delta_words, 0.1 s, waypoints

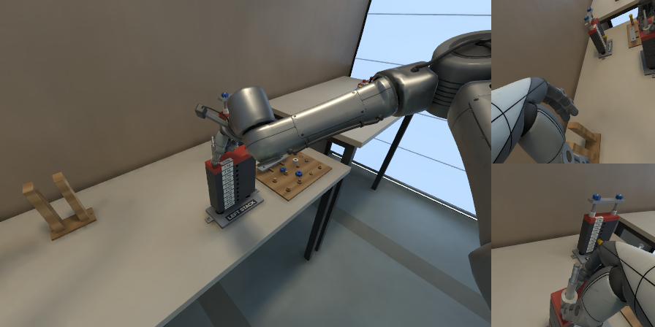R -83 336 492, -41 91 1, 7 2 100, 9, tips 16 33 134, 17 67 135, 7 48 68, -12 46 60. L -500 199 306, 1 100 -1, -24 0 -97, 62, tips 12 -12 134, 26 -90 135, 7 -90 135, -11 -43 71. Base. Head -11 36. Camera 571, 0 59 81, 100 0 0

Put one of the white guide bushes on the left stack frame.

R down 1 tipaway 0 close 9t500501499i501498499m500500500 L right 0 ccw 1 close 1t499500500i500500500m499498500r500500500 B500500500 E499500
